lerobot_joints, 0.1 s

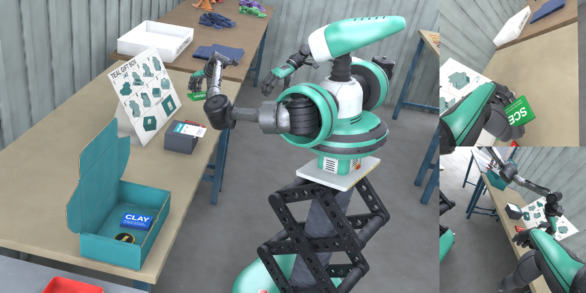R joints 78 85 -66 119 124 -59 -51, 422 -220 950, 4 17 -98, 26 95 18, 86, tips 15 -4 125, 21 97 126, 4 97 126, -12 98 121, -27 98 106. L joints 80 14 -62 73 41 -74 37, 660 -11 914, 3 -1 -100, -97 25 -3, 50, tips 15 -10 124, 21 -75 125, 4 -76 125, -13 -76 121, -28 -90 109. Torso joints 204. Base. Camera -493 1342 1683, 52 -69 -50, -75 -65 12
{"right_j1.pos": 77.5, "right_j2.pos": 85.4, "right_j3.pos": -66.0, "right_j4.pos": 118.7, "right_j5.pos": 124.5, "right_j6.pos": -59.1, "right_j7.pos": -51.2, "right_grip.pos": 90, "right_thumb_x.pos": 14.8, "right_thumb_y.pos": -4.2, "right_thumb_z.pos": 124.6, "right_index_x.pos": 20.8, "right_index_y.pos": 97.3, "right_index_z.pos": 125.5, "right_middle_x.pos": 3.6, "right_middle_y.pos": 97.2, "right_middle_z.pos": 125.6, "right_ring_x.pos": -12.2, "right_ring_y.pos": 97.8, "right_ring_z.pos": 121.4, "right_little_x.pos": -27.3, "right_little_y.pos": 98.2, "right_little_z.pos": 105.5, "left_j1.pos": 80.3, "left_j2.pos": 13.7, "left_j3.pos": -62.5, "left_j4.pos": 73.2, "left_j5.pos": 41.4, "left_j6.pos": -73.6, "left_j7.pos": 37.5, "left_grip.pos": 52, "left_thumb_x.pos": 15.0, "left_thumb_y.pos": -10.3, "left_thumb_z.pos": 124.3, "left_index_x.pos": 21.4, "left_index_y.pos": -75.3, "left_index_z.pos": 125.2, "left_middle_x.pos": 3.8, "left_middle_y.pos": -75.6, "left_middle_z.pos": 125.1, "left_ring_x.pos": -12.9, "left_ring_y.pos": -75.5, "left_ring_z.pos": 121.4, "left_little_x.pos": -27.6, "left_little_y.pos": -90.4, "left_little_z.pos": 108.8, "t1.pos": 204.4, "forward.pos": 0.0, "left.pos": 0.0, "turn_left.pos": 0.0}

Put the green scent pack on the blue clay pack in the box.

{"right_j1.pos": 77.6, "right_j2.pos": 85.4, "right_j3.pos": -66.0, "right_j4.pos": 118.8, "right_j5.pos": 124.5, "right_j6.pos": -59.1, "right_j7.pos": -51.2, "right_grip.pos": 90, "right_thumb_x.pos": 14.9, "right_thumb_y.pos": -4.3, "right_thumb_z.pos": 124.6, "right_index_x.pos": 20.5, "right_index_y.pos": 97.6, "right_index_z.pos": 125.4, "right_middle_x.pos": 3.6, "right_middle_y.pos": 96.9, "right_middle_z.pos": 125.5, "right_ring_x.pos": -12.2, "right_ring_y.pos": 97.4, "right_ring_z.pos": 122.0, "right_little_x.pos": -27.3, "right_little_y.pos": 98.9, "right_little_z.pos": 105.4, "left_j1.pos": 79.0, "left_j2.pos": 23.8, "left_j3.pos": -60.8, "left_j4.pos": 84.1, "left_j5.pos": 46.7, "left_j6.pos": -75.4, "left_j7.pos": 34.2, "left_grip.pos": 37, "left_thumb_x.pos": 14.9, "left_thumb_y.pos": -25.4, "left_thumb_z.pos": 123.1, "left_index_x.pos": 21.2, "left_index_y.pos": -68.8, "left_index_z.pos": 124.3, "left_middle_x.pos": 3.9, "left_middle_y.pos": -71.9, "left_middle_z.pos": 124.5, "left_ring_x.pos": -12.7, "left_ring_y.pos": -72.9, "left_ring_z.pos": 120.9, "left_little_x.pos": -27.5, "left_little_y.pos": -90.5, "left_little_z.pos": 108.9, "t1.pos": 204.1, "forward.pos": 0.0, "left.pos": 0.1, "turn_left.pos": 0.0}
